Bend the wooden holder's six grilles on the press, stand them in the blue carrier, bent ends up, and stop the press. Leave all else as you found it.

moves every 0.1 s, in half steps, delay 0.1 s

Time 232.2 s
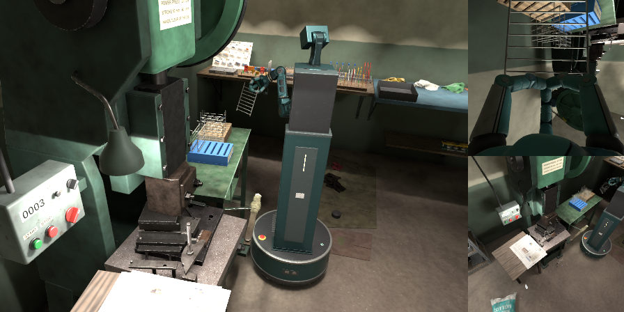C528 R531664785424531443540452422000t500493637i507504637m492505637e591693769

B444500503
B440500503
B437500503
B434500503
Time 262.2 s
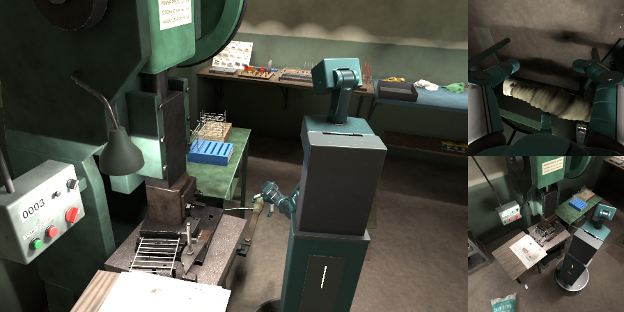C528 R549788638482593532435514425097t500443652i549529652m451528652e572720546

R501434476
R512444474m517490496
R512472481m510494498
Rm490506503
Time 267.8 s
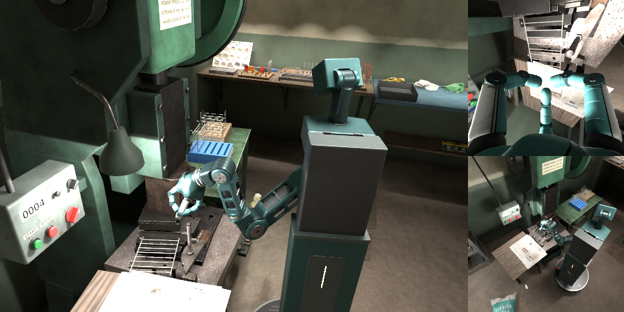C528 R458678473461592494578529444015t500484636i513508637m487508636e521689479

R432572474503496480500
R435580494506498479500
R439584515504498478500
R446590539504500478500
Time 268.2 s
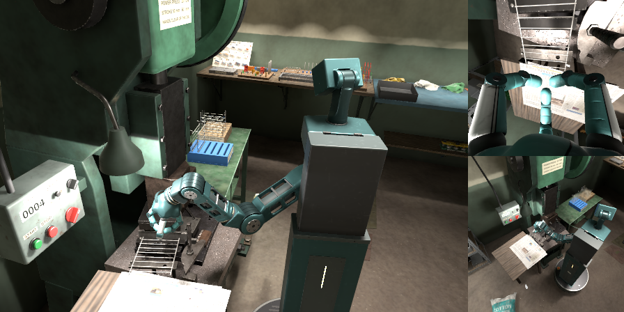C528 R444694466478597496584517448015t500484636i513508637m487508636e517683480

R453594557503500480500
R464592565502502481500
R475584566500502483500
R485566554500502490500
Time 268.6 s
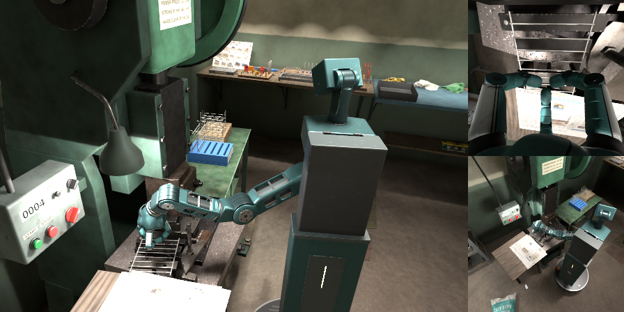C528 R434713476495600498586504448015t500484636i513508637m487508636e512678487

R494548535
R500532517500500500500
R501522508
R499514504
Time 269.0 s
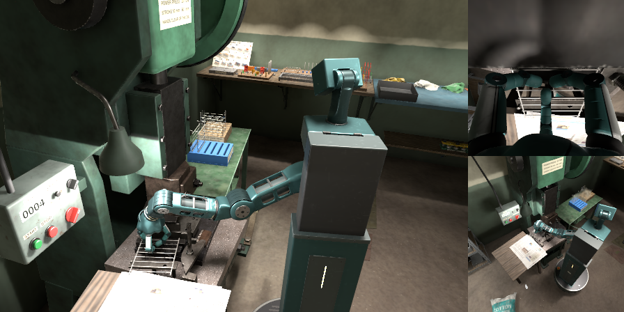C528 R432724484500600498585499448015t500484636i513508637m487508636e511678491

R500510503
R502506501
hold
Rm499501501
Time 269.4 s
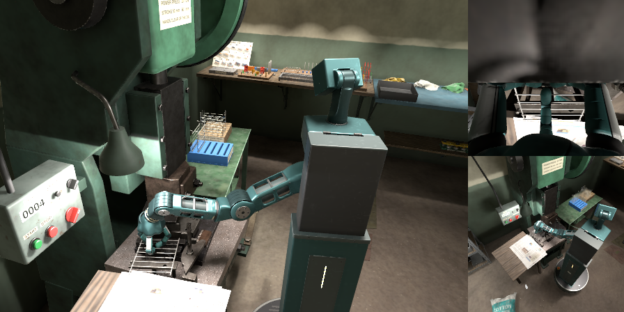C528 R432726485499600498585500448014t500484636i513508637m487507636e511679492

hold
Rm498501502
Ri501501500
hold
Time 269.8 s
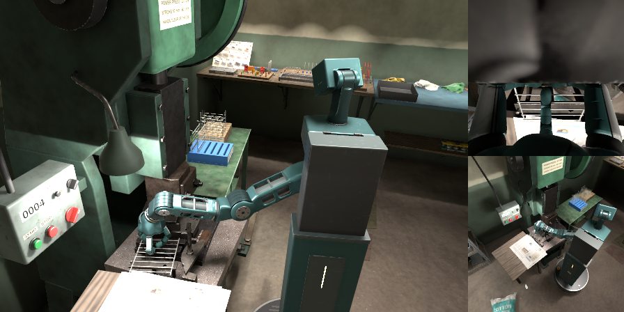C528 R432726485499600498585500448014t500484636i513508637m487507636e511679492

Rt500505500i496498500m503498501
hold
Rt500505500i496497500m504498501
Rt500504500i495497500m504498501
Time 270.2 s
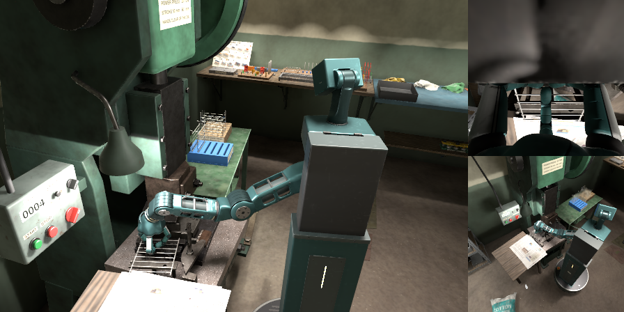C528 R432726485499600498585500448009t500487636i511506637m489506636e511679492

Rt500504500m504498500
Rt500504500i495497500m499500500
R500502500i498499499m501499499
R500496500t500502498i496498497m504497497
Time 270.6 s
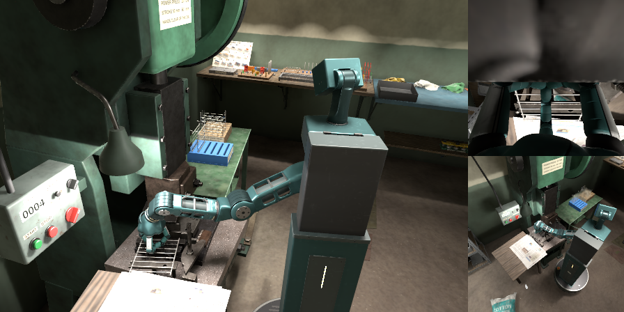C528 R432726485499600498585500448002t500492637i508504637m491505637e511679492

R500486497t500502497i496497495m506497496
R501474496t500503497i495497495m507496496
R500468490i495497496
R500466480
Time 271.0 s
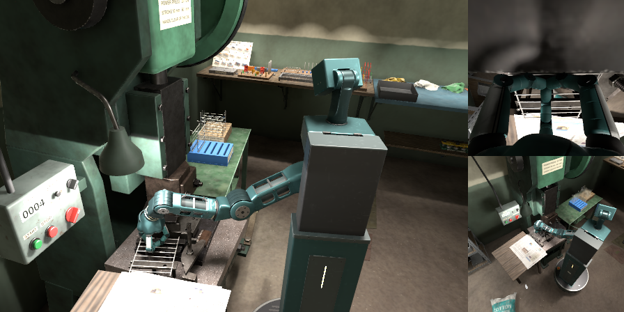C528 R432723484500600498585499448001t500492636i507504637m491505636e511678492

R501468476
R501476478
R500484487
R501492496
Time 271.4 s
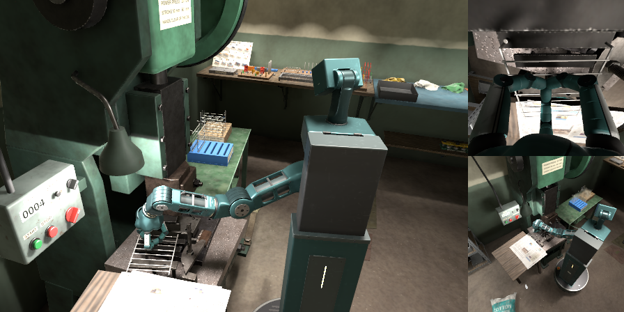C528 R432717480499600498585500448001t500492636i507504637m491505637e510675489

hold
hold
R500500500
hold
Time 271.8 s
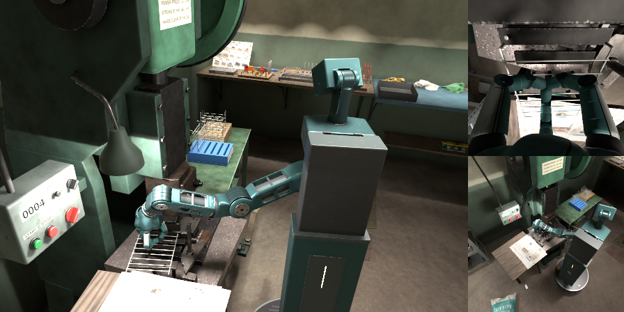C528 R432716479500600498585500448001t500492636i507504637m491505637e509674488

hold
hold
hold
hold
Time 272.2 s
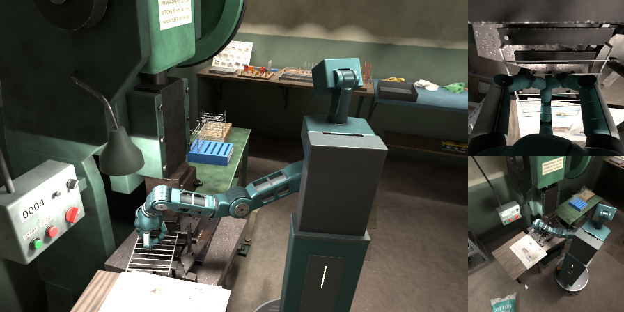C528 R432716479500600498585500448001t500492636i507504637m491505637e509674488

hold
hold
R501488486492502501500
R503472470479506504500
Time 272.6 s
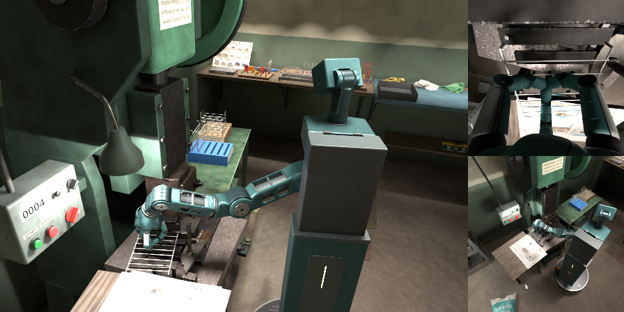C528 R432716479500600498585500448001t500492636i507504637m491505637e509674488

R507450448464510508500
R516434432451512509500
R531424426441512506500
R543420430439514502500
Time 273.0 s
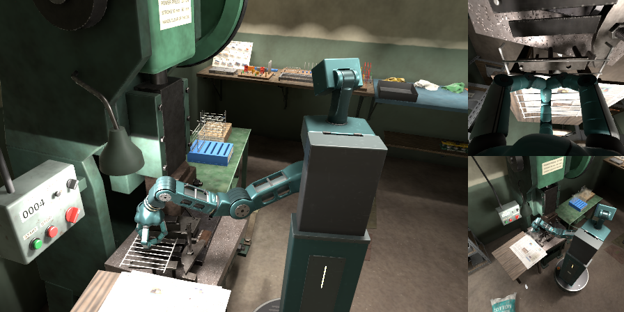C528 R434706468493596474582491444001t500492636i507504637m491505637e510676489

R553420442438514496500
R563420455436512495500
R574426465436510492500
R581432475438510489500
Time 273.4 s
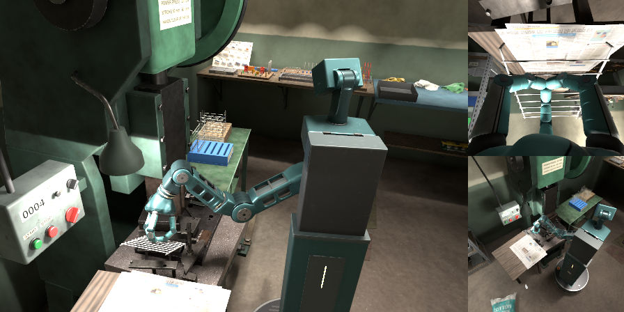C528 R444688453488575435576465446001t500492636i507504637m491505637e513683493

R588442483438510486500
R591456488438510483500
R596468495437508481500
R602476501437508478500
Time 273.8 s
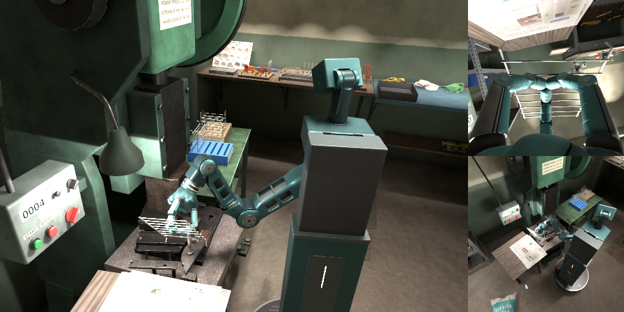C528 R463674448486539409568437462001t500492636i507504637m491505637e519695500

R605482506438508476500
R608484509439506475500
R609482511443504473500
R602482514448504473500
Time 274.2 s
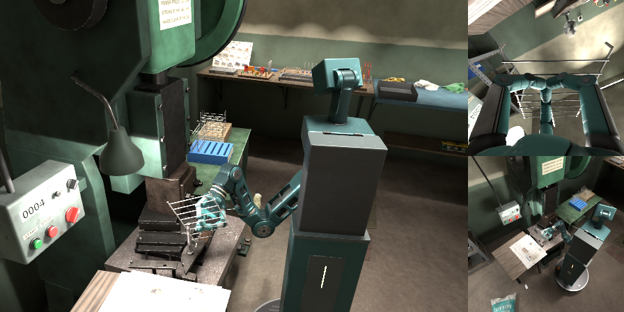C528 R485669449482498402554417492001t500492636i507504637m491505637e537713506

R576486512461502478500
R550490507474500485500
R522496504
hold
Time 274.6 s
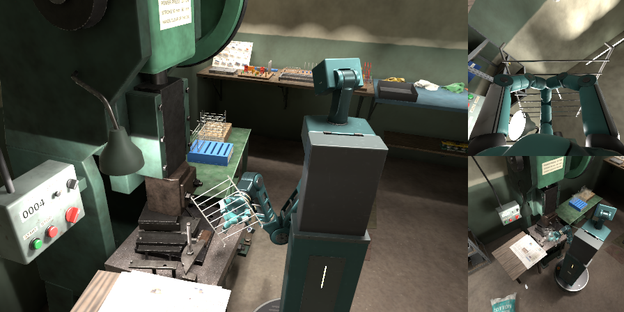C528 R502665451477473407541410516001t500492636i507504637m491505637e554723509

R500500500
hold
hold
hold
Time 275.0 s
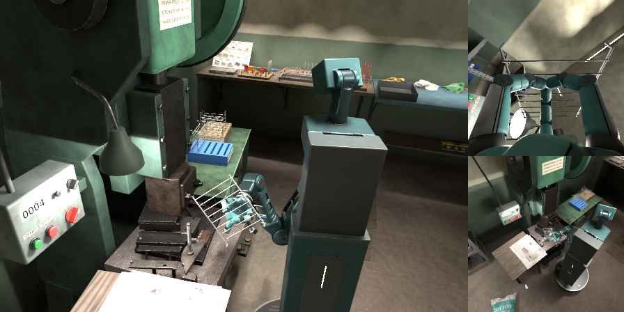C528 R503665451477471407540410518001t500492636i507504637m491505637e555723509

R500500500498500499500
hold
R500500500500500500500
hold
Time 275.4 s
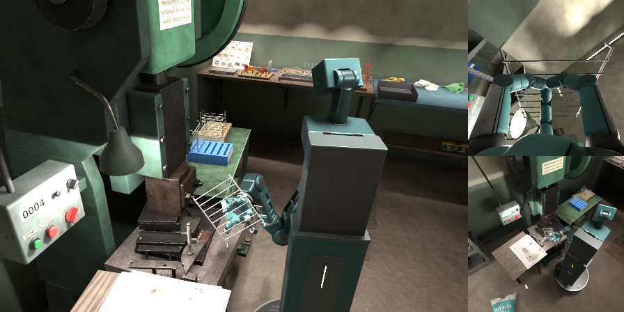C528 R503665451477471407540410518001t500492636i507504637m491505637e555723509

hold
hold
B502500500
B507500500
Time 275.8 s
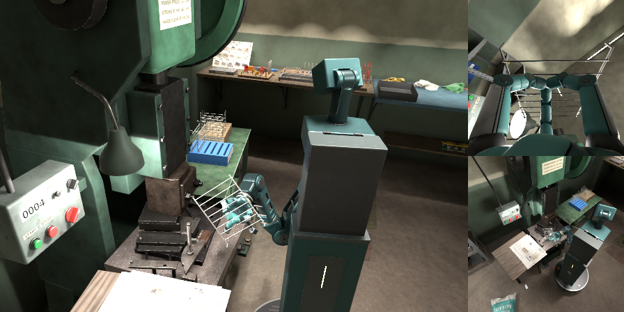C528 R503665451477471407540410518001t500492636i507504637m491505637e555723509

B514500500
B522500499
B528500498
B534500498
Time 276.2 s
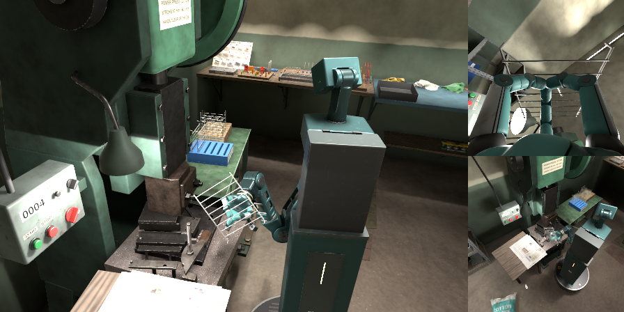C528 R504665456477471407540410518001t500492636i507504637m491505637e556723515

B540500498
B546500497
B551500497
B555500497
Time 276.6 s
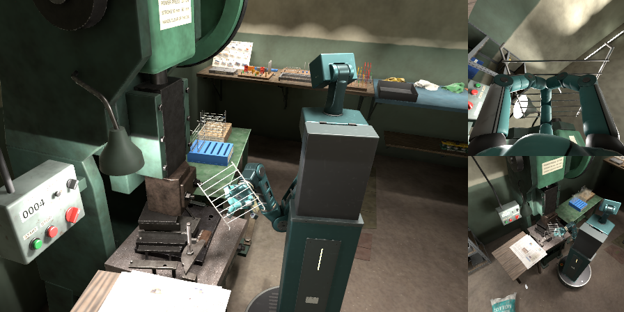C528 R505665474477471407540410518001t500492636i507504637m491505637e557723532

B559500496
B563500496
B567500496
B569500496
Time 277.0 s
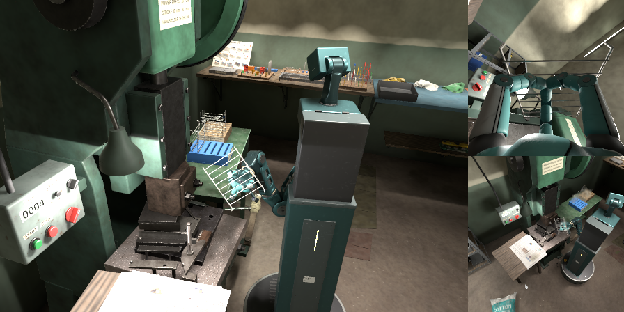C528 R507665500476471407540410517001t500492636i507504637m491505637e560723558

B570500496
B571500496
B573499495
B573499495
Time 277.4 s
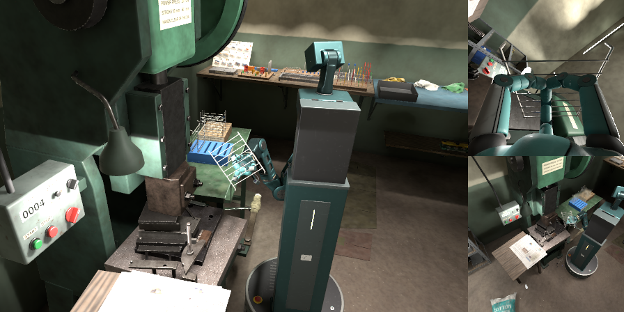C528 R510665532475471408540410517001t500492636i507504637m491505637e564723589

B571500497
B570500498
B568500497
B565500496
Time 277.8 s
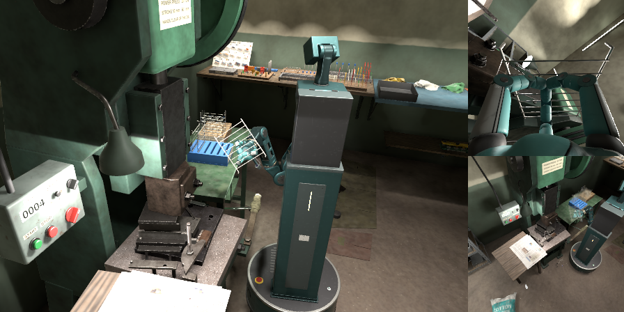C528 R513665564474471408541410517001t500492636i507504637m491505637e568723620

B562500496
B558500496
B554500497
B549500497
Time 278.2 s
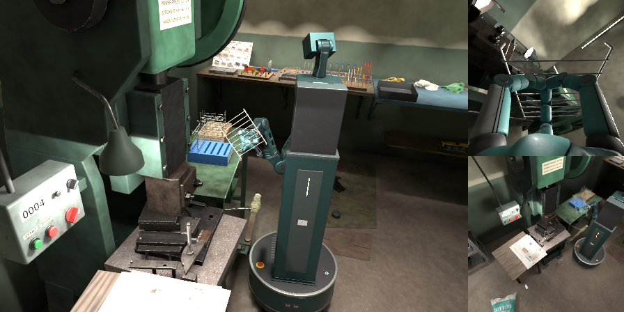C528 R517665592473471408541410516001t500492636i507504637m491505637e571723648

B544500497
B538500498
B532500498
B525500499
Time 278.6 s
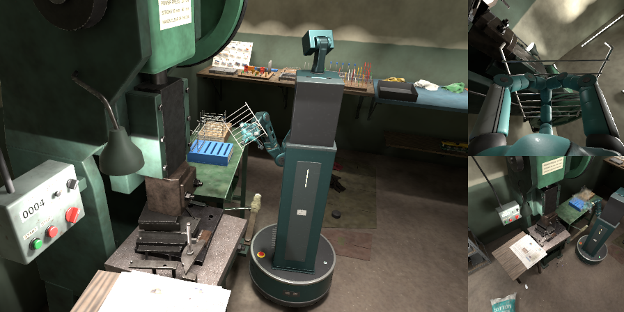C528 R519665612472471408541410516001t500492636i507504637m491505637e574723667

B519500499
B512500499
B505500500
hold
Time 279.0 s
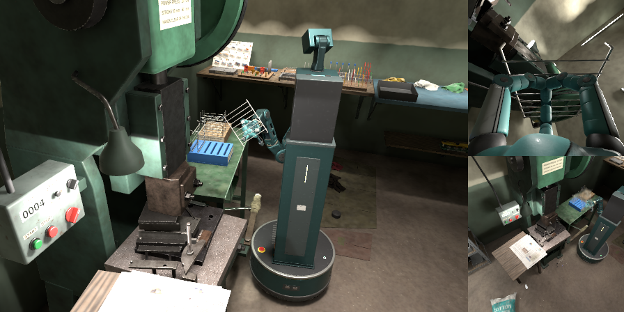C528 R520665622472471409541410516001t500492636i507504637m491505637e576723676

hold
hold
hold
hold
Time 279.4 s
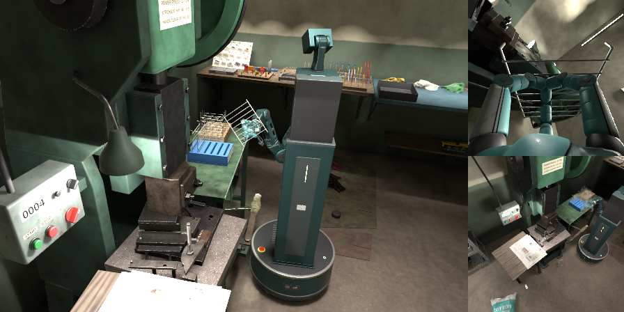C528 R520665621472471409541410516001t500492636i507504637m491505637e576723676

hold
hold
hold
hold
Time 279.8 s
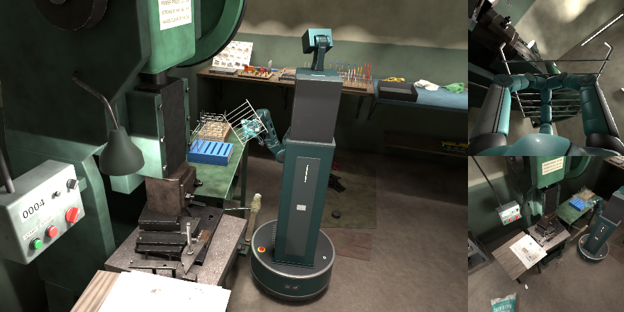C528 R520665621472471409541410516001t500492636i507504637m491505637e576723676

hold
hold
R499500502498500499500
R494500505495504494500
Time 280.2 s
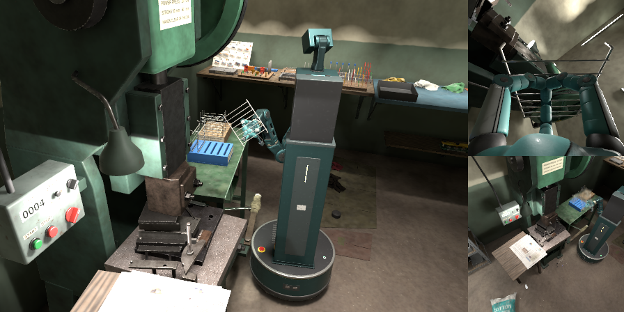C528 R520665621472471409541410516001t500492636i507504637m491505637e576723676

R485498514485508486500
R472498527472514474500
R461500538463518462500
R454502545455522456500
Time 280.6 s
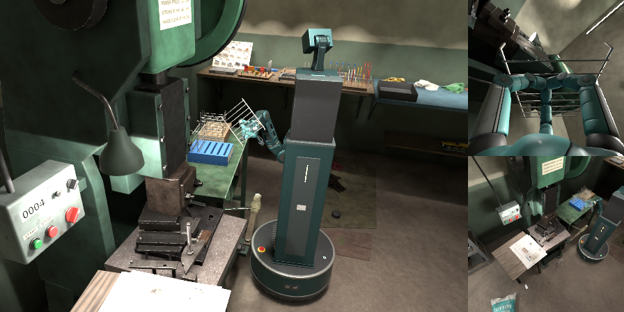C528 R517664624463464414532408524001t500492636i507504637m491505637e579724677

R450504550451524456500
R451508553448522456500
R453508557447522458500
R454512558445522457500
